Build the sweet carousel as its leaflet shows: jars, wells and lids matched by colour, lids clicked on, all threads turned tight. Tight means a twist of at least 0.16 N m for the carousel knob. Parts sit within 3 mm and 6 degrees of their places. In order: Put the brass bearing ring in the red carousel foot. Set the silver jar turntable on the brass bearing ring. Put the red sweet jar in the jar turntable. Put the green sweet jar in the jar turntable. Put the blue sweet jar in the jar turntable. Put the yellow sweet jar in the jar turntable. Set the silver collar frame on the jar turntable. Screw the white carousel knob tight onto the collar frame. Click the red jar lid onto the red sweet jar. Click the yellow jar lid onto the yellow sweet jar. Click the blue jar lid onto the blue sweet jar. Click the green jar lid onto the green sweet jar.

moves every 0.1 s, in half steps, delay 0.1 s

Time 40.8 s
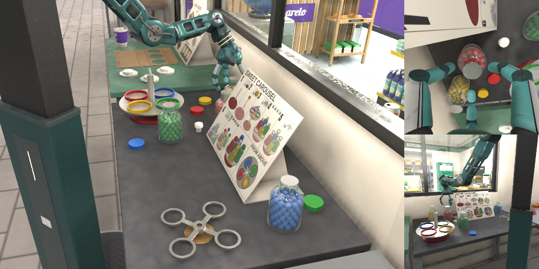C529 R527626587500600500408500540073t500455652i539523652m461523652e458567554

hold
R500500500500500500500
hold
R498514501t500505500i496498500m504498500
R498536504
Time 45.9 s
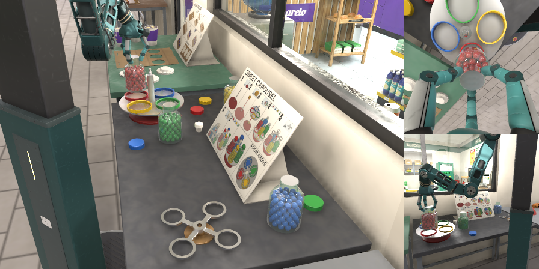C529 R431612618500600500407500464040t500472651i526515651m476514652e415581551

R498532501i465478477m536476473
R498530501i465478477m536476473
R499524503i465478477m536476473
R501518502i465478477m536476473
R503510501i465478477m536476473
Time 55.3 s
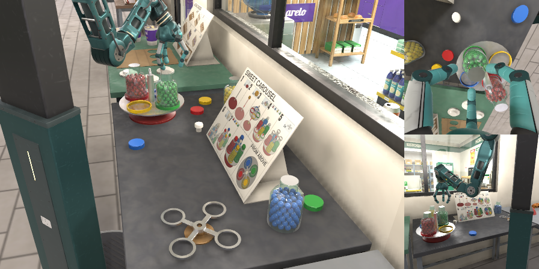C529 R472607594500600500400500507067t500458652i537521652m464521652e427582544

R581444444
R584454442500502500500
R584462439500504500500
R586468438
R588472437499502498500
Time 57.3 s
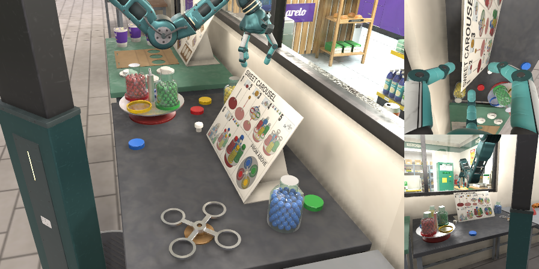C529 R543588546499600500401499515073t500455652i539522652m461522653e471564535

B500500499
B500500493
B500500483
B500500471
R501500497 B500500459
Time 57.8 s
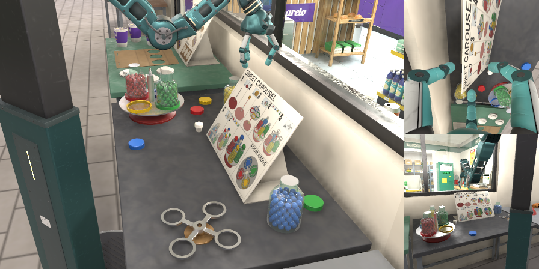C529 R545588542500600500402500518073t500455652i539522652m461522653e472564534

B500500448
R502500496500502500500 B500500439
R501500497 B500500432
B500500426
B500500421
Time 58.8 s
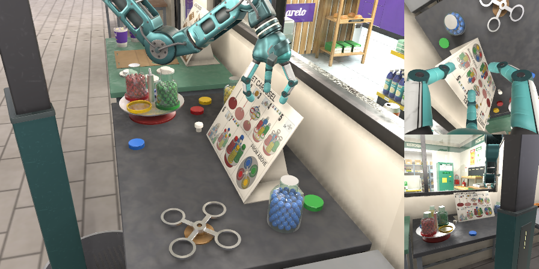C529 R545588469499600500423500564073t500455652i539522652m461522653e478564500

B500500431
B500500438
B500500447
B500500457
B500500468
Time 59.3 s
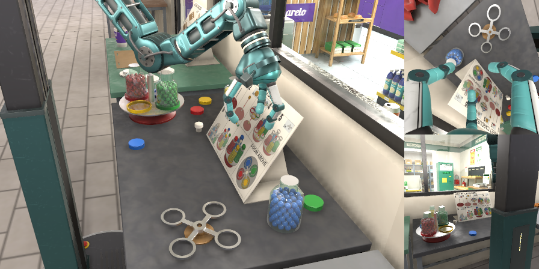C529 R533588439500600500439500579073t500455652i539522652m461522653e474564482

R501500504 B500500480
B501500491
R502500503 B509500498
B524500501
B540500501
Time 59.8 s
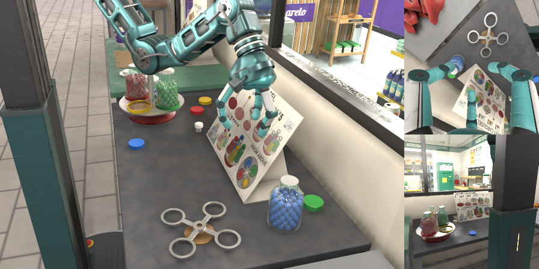C529 R531588433500600500443500582073t500455652i539522652m461522653e474564478

B550500500
R515506504 B554500500
B549500500
B538500500
B521500500
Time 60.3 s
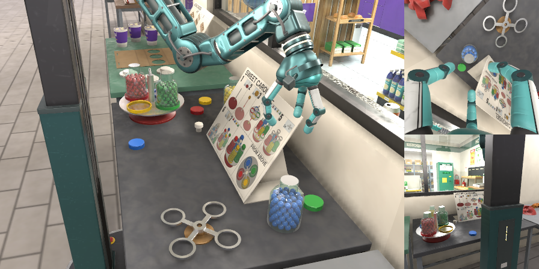C529 R558589439499600500443499582073t500455652i539522652m461522653e497564483

hold
hold
hold
hold
R507504503500498500500
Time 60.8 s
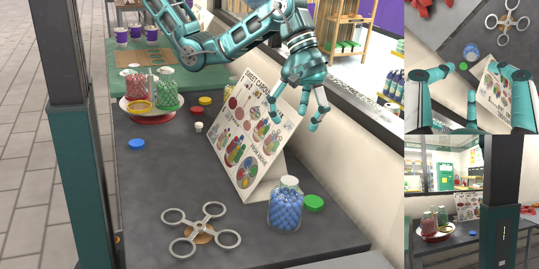C529 R559587439500600500443500582073t500455652i539522652m461522653e502564484

R506502501
hold
hold
hold
hold
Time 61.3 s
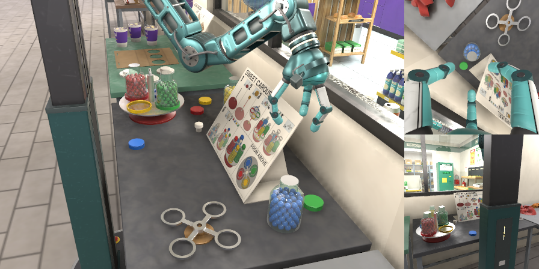C529 R559588439500600500443500582073t500455652i539522652m461522653e502564484

R502528503t500503500i497498500m503498500
R503558505500498500500t500504500i496498500m504497500
R503582508t500504500i496498500
R503588508t500504500i496498500m504498500
R500590507500498500500t500503500i495497499m505497499
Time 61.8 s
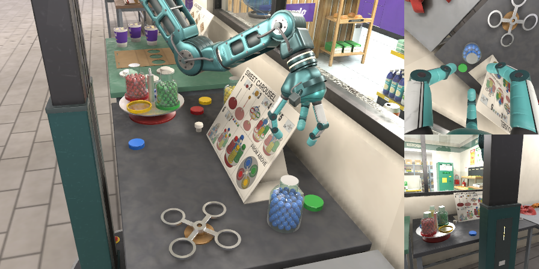C529 R560600440500600500442499581065t500458652i536521652m465520653e499567487

R500592507t500514497i482490495m519489494
R503592508499498498500t500502500i497499500m503498499
R503590508499498498500t500499501i503502501m496502501
R502584506t500494502
R501576504i505503501
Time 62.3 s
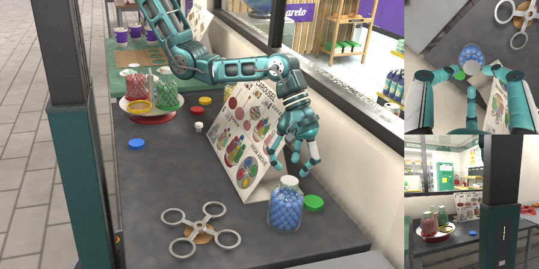C529 R560624442499600501440499580053t500463652i530517652m471517652e494571490

R501560502
R501544502
R501524502
hold
hold
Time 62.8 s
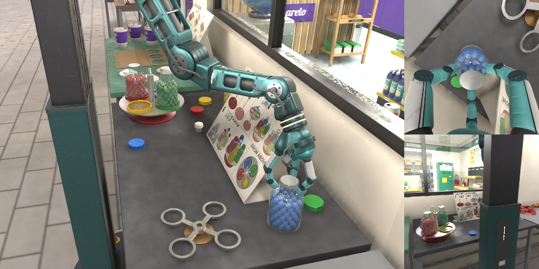C529 R561636443500600500440500580059t500462653i533519652m467519652e494571491

hold
Rt500505500i496498500m504498500
hold
Rt500505500m504498500
Rt500505500i496498500m504498500
Rt500505500i496498500m504498500
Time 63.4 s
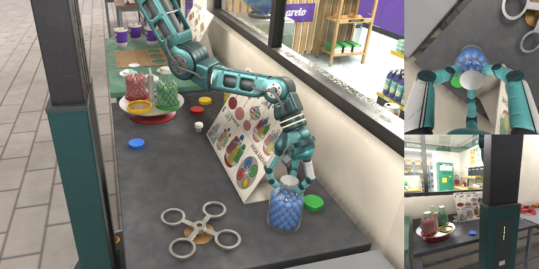C529 R561636443500600500440500580050t500467653i529517652m471517652e494572491

Rt500505500i496498500m504498500
Rt500500499i501500500m504498500
Rm504498500
Rt500509497i491495497m508495497
Rt500523492i474485488m523487488
Rt500533484i462478476m535480476
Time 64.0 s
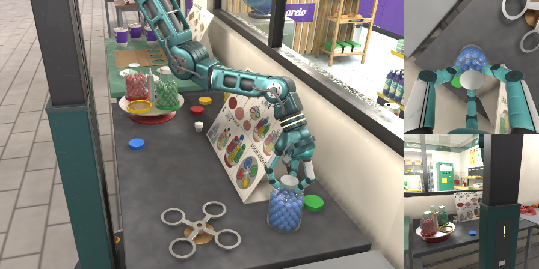C529 R561636443500600500440500580043t500470652i527516652m476514652e494572491

Rt500535481i460477472m538478472
R489484498i461477473m537478473
R469456494t500534482
R445432494499502498500
R421424499499504498500
R408422510500504500500
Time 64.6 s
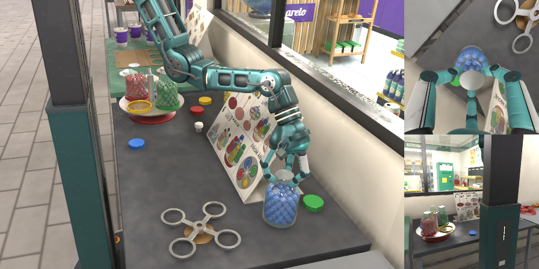C529 R555629442500600500441500581040t500471652i526515652m476514651e489575492

R404426523
R410436543501498502500
R417452562501494502500
R428462582501492502500
R438476596501490502500
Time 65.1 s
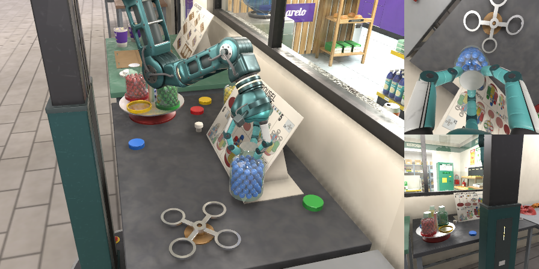C529 R532613449501600499441501581040t500471652i526515652m477514651e473582501

R450484607501488502500
R458492612501486502500
R464494613501484502500
R466496613501482502500
R469496614503480501500
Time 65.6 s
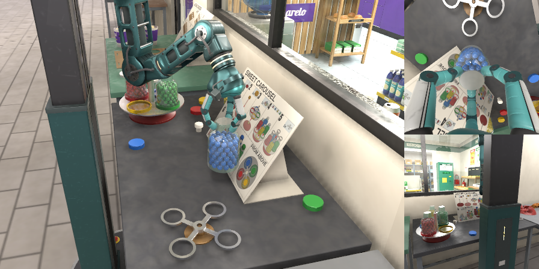C529 R518610476500600499432501573040t500471652i526515652m477514651e455586515

R470496615503480501500
R473494616502480499500
R474496617502478499500
R476496616503478501500i462476473m536478473
R476498616503476501500i462476473m536478473
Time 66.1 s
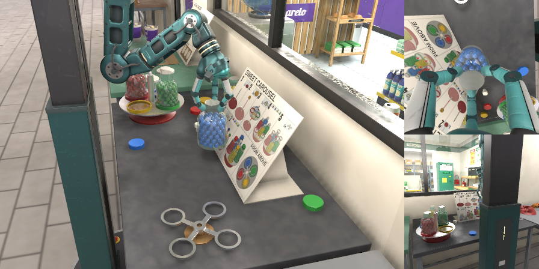C529 R510609505500600499420501560040t500471652i526515652m477514651e439584515

R479496617503476501500i462476473m536477473
R481496617503476501500i462476473m536477474
R483496619501476502500i462476473m536477474
R481498620501476502500i462476473m536477474
R481498620503476501500i462476473m536477474
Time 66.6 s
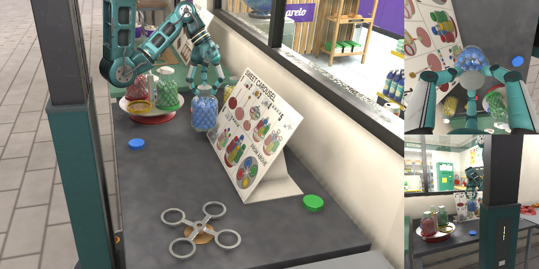C529 R504609534500600499409501542040t500471652i526515652m477514651e443585507

R484498621503476501500i462476472m536477473
R485496620503476501500i462476472m536477473
R485496620501478502500i462476473m536477474
R485496620501478502500i462476473m536477474
R488498623503478501500i462476472m536477473
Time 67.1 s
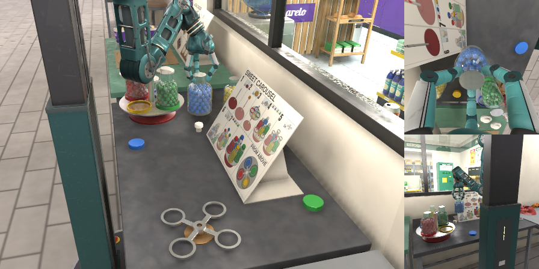C529 R499609564500600499403500522040t500471652i526515652m477514651e456586519

R489498622503478501500i462476472m536477473
R490496619502478499500i462476472m536477473
R490496619502478499500i462476473m536477474
R487496618503480501500i462475473m536477474
R474498613503480501500i462475472m536477473
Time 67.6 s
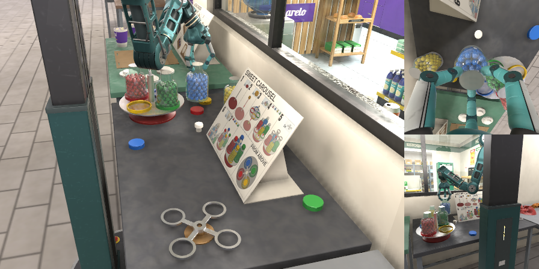C529 R496610595500600499400500503040t500471652i526515652m477514651e461582540

R457498607503478501500i462475472m536477473
R433500593500476500500i462475472m536477473
R413498575502478499500i462475472m535477473
R397500554503478501500i462475472m535477473
R390500537503480501500i462475472m535476473
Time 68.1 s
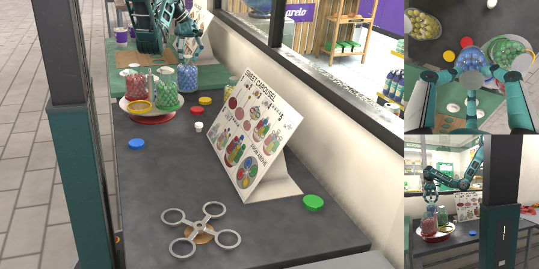C529 R483611620500600499401500484040t500471652i526515652m477514651e458575556

R396500521501484502500i462475473m535476474
R411500508500488500500i462475473m535476474
R441498502i462475473m535476474
R473496499i462475472m535476473
R494494499501500502500i462475472m535476473
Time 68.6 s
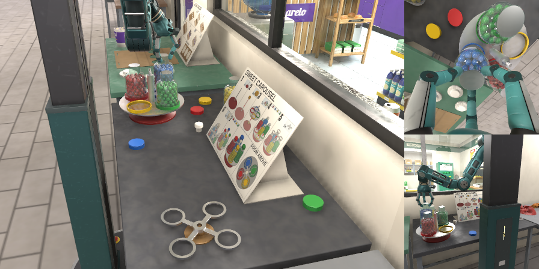C529 R459612625501600500404501471040t500471652i526515652m477514651e449574558

Ri463475472m535476473
R503496498i463475473m535476474
R502506499i463475473m535476474
R502522499i463475472m535476473
R502532499i463474472m535476473
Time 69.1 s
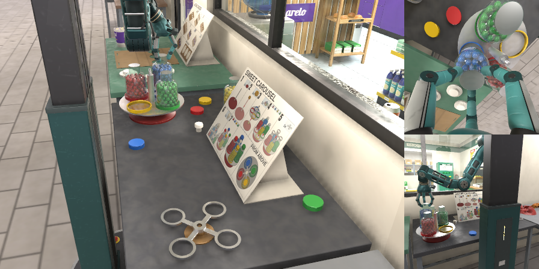C529 R458612625500600500404500471040t500471652i526515652m477514651e449574558

R502530499i463474472m535476473
R500524500i463474473m535476474
R499518498i463474472m535476474
R499510498i463474472m535476474
R499502498i463474472m535476474
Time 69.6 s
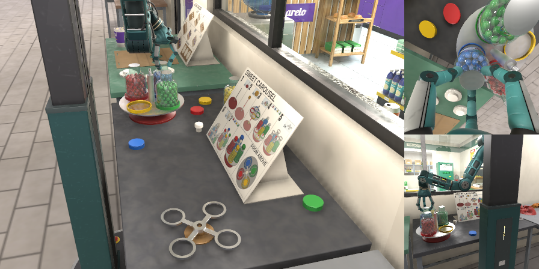C529 R458620626500600500404500471040t500471652i526515652m477514651e449575556

Rt500533483i463474473m535476474
Ri463474473m535476474
Ri463474473m535476474
R500504500t500518493i479485490m519486490
Rt500501500i499500500m501500500
Rt500499500i501500500m499500500
Rt500499500i501501500m499501500
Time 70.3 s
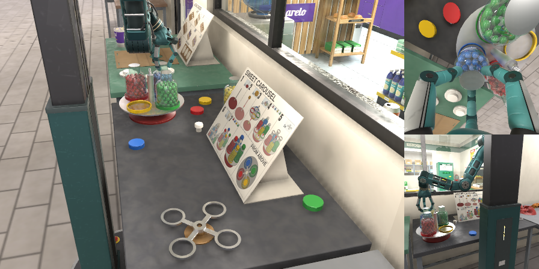C529 R458620626500600500404500471042t500470652i526515652m476514652e449575556

R502486499t500499500i501501500m499501500
R506454498t500498500i501501500m498501500
R532432500t500491500i507504500m491505500
R568436499t500486500i512507500m486508500
R599460499t500489500i510506500m489507500
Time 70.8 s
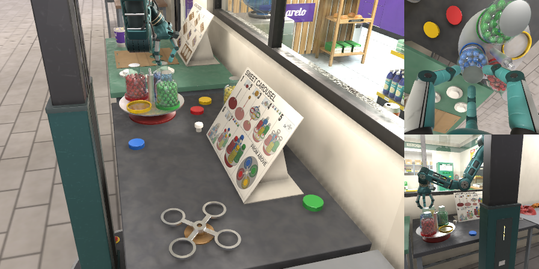C529 R461613626500600500404500471050t500466653i530517652m472516652e450575557

R615486501i506503500
R619508500
R615520498
R613526495
R613530495
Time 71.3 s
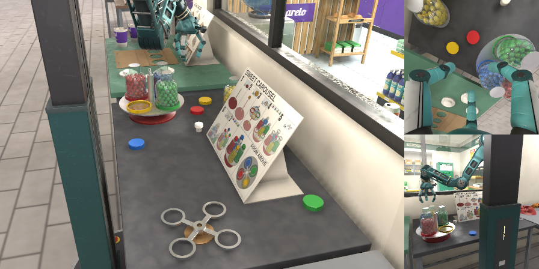C529 R489610626499600500404499471073t500455652i539523652m461523652e461573559

R611534496
R611536496
R610540494
R609542495
R599540495
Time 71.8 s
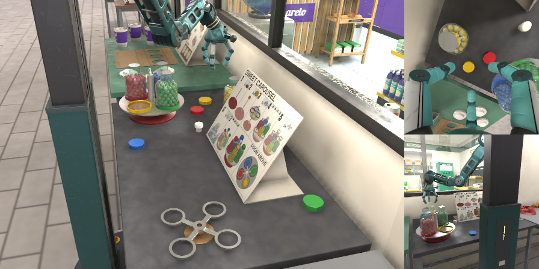C529 R518619625499600499404499471073t500455652i539523652m461523652e474570561

R583534496
R557524497
R526510499
hold
hold
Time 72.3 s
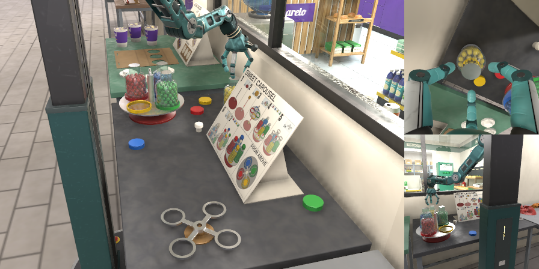C529 R536626624499600500404499471073t500455652i539523652m461523652e484564564

hold
hold
R499524503t500503500i498499500m502499500
R499546503t500505500i496498500m504498500
R498550501t500505500
